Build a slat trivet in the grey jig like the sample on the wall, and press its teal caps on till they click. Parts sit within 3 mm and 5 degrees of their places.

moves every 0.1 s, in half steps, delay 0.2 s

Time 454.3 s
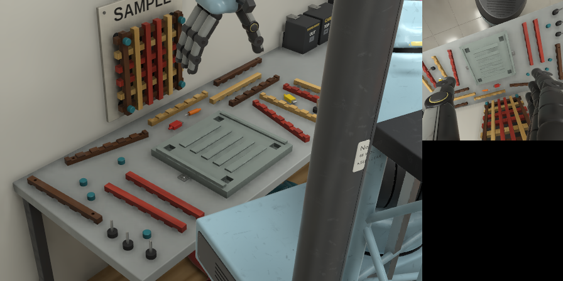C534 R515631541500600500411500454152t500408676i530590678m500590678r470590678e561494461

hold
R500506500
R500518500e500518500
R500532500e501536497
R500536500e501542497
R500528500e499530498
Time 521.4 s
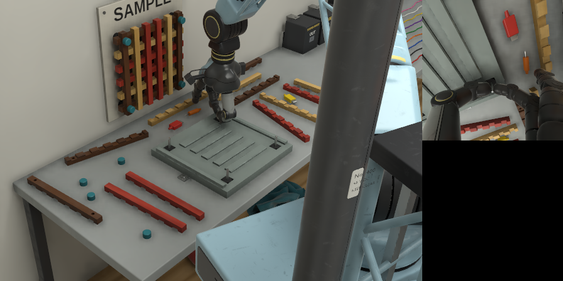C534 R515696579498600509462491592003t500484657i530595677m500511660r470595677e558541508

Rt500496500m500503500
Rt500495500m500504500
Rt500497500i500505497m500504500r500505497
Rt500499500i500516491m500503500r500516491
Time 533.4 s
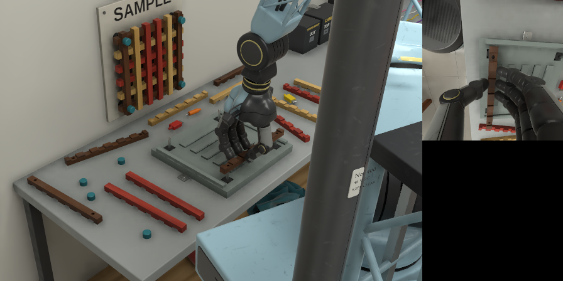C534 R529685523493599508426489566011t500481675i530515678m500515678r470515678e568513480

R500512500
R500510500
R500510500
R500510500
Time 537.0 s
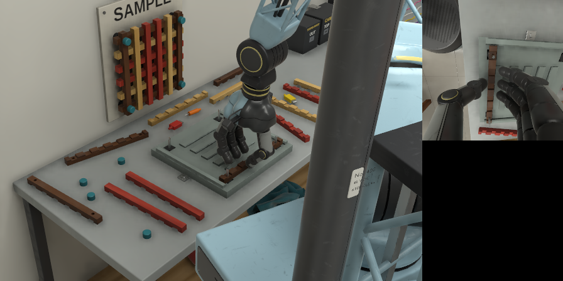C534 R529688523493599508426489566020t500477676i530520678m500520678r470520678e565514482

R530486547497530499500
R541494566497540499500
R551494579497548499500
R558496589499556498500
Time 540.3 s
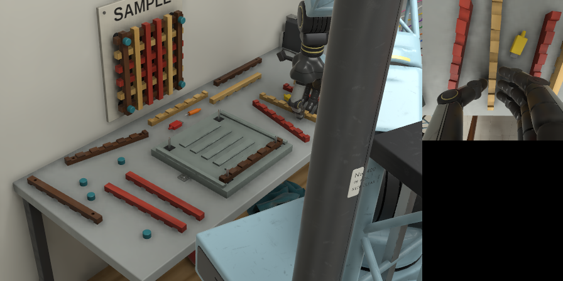C534 R576698593503600503566496575020t500477676i530521678m500520678r470520678e577546511

Ri500495500
Ri500495500m500494500r500494500
Rt500499500i500494500m500499500r500499500
Rt500503499i500498499m500498499r500498499
Rt500507497i500498498m500496498r500496498
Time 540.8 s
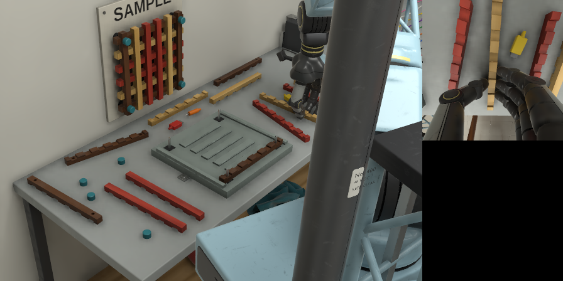C534 R576698593502600503566496575013t500479676i530516679m500516679r470515679e577546511

Rt500511496i500497498m500495498r500495498
hold
Ri500496498
Rr500495498
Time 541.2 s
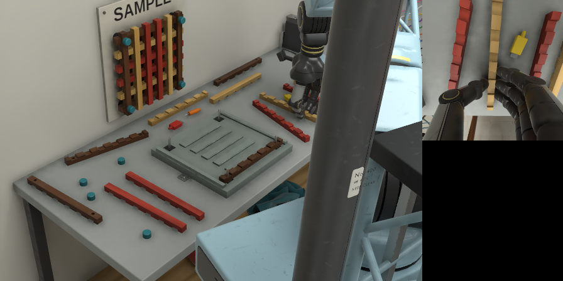C534 R576698593502600503566496575012t500480675i530516678m500515678r470515678e577546511

hold
hold
R500490500
R500476500
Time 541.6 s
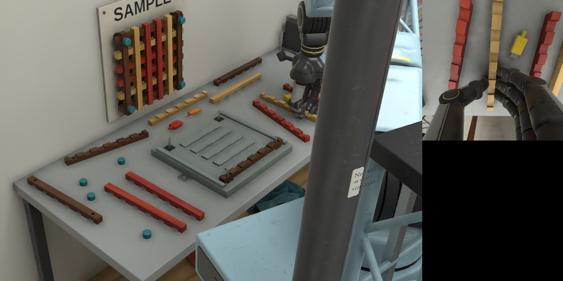C534 R576698593503600503566496575012t500480675i530516678m500515678r470514678e577546511

R499452498
R495440496500496500500
R489446488500488500500
R479466475500478500500
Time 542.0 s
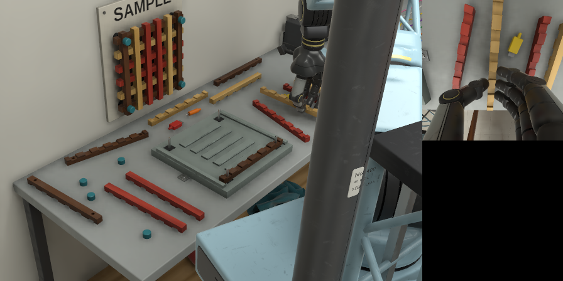C534 R576691593503600503566496575012t500480675i530516678m500515678r470514678e576543509

R468480461500464500500
R458486448500454500500
R448490438498446501500
R445494433498440501500
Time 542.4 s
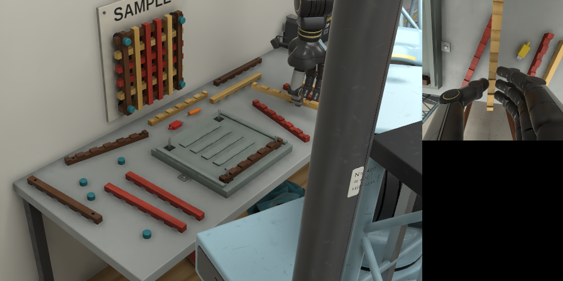C534 R570684587502600504549495587012t500480675i530516678m500515678r470514678e576535503

R444498431500438500500
R443498429500438500500
R440500428498438501500
R442502432498438501500e508482482
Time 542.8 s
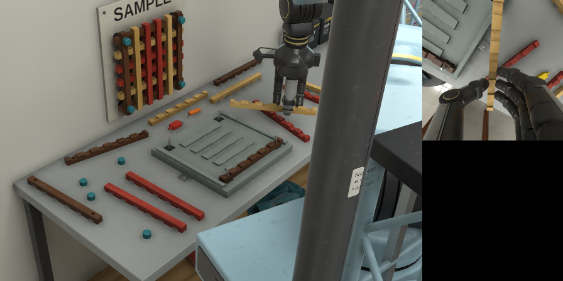C534 R559683573500600505508495600012t500480675i530516678m500515678r470514678e577528497

R444506431500438500500e505486485
R442508432500438500500e502488487
R445510433500440500500e499492491
R450512439498444501500
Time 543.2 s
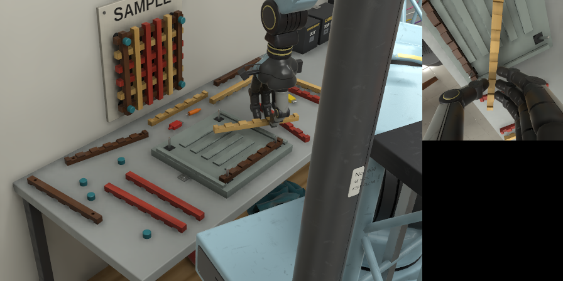C534 R546684559499600505463495593012t500480675i530516678m500515678r470514678e577523492

R458512448497454499500
R465512460498464501500
R475510473500476500500
R487508482500486500500
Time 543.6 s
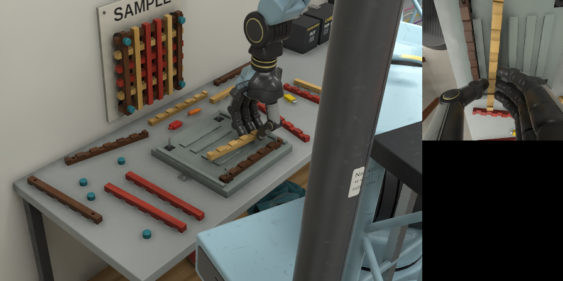C534 R536687547498600503431496572012t500480675i530516678m500515678r470514678e575522491

hold
R496500498498498501500
hold
hold
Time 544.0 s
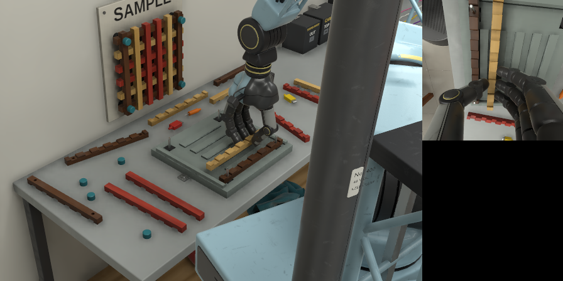C534 R533688544497600503425496566012t500480675i530516678m500515678r470514678e574522491

hold
R503504501
R503506501
R502508499
R499508498501498502500
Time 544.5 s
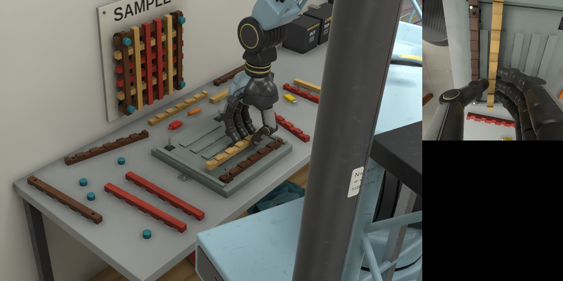C534 R533688544497600502425496565012t500480675i530516678m500515678r470514678e575523492

R500508500
R502508499
R502508499
R500508500
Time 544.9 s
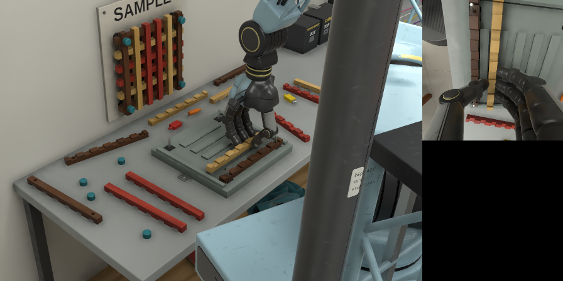C534 R534690544496600503424495565012t500480675i530516678m500515678r470514678e575524493

R500508500
R500508500
R500500500
Ri500495499m500494498
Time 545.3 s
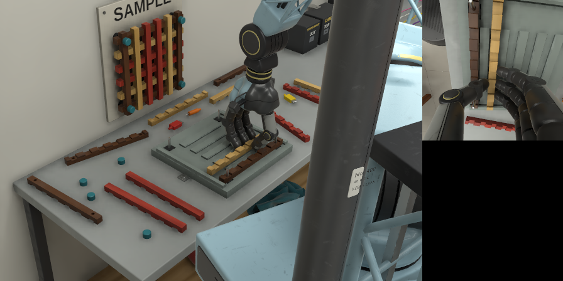C534 R534692544496600503424495565011t500481675i530516678m500515678r470515678e574524494

hold
hold
hold
hold
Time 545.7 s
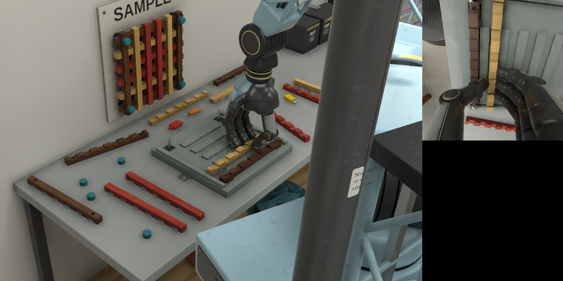C534 R534692544496600503424495565011t500481675i530516678m500515678r470515678e574524494

Rt500507498i500496499m500495498r500496499
Rt500503499i500499499m500498499r500498499
Rt500499500i500501500m500501500r500501500
hold
Rt500499500i500501500m500501500r500501500
Rt500499500i500501500m500501500r500501500
Rt500498500
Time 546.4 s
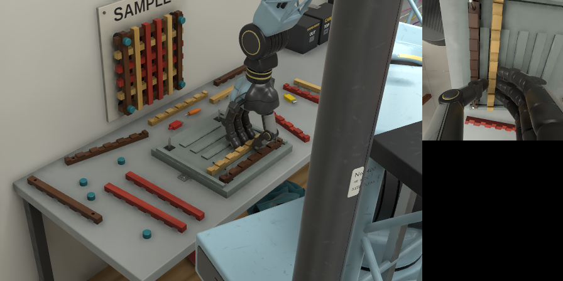C534 R534692544496600503424495565014t500480675i530517678m500517679r470516678e574524494

R500498500
R498496501
hold
R500498500i500501500m500502500r500502500
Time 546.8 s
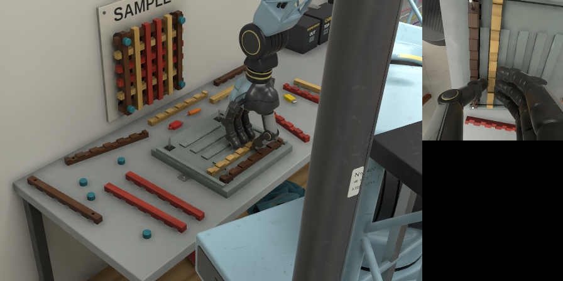C534 R534691544496600503424495565016t500478675i530518678m500518679r470517679e574524494

Rt500500501r500503500
Rt500501501
R500498500t500500501i500502500m500502500r500502500
R498488501
R498476501t500499500
R503470505500506500500
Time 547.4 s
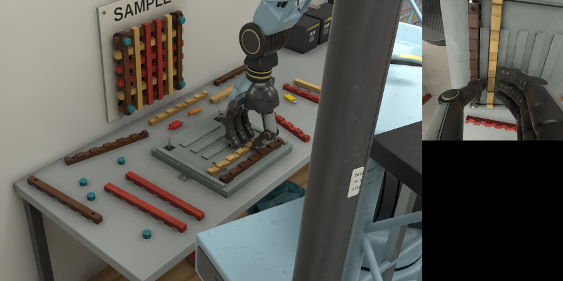C534 R534691544496600503424495565018t500478676i530519678m500520679r470520679e575524493

R506472510500514500500
R513480522500528500500
R518488531498540501500
R523496540498552501500
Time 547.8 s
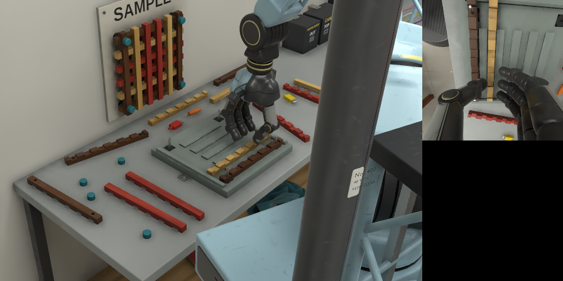C534 R534686545496600503427495568020t500477676i530521678m500521679r470520679e575521490

R527498547499560498500
R528498548499564498500
R528498548500564500500
R529500550500564500500
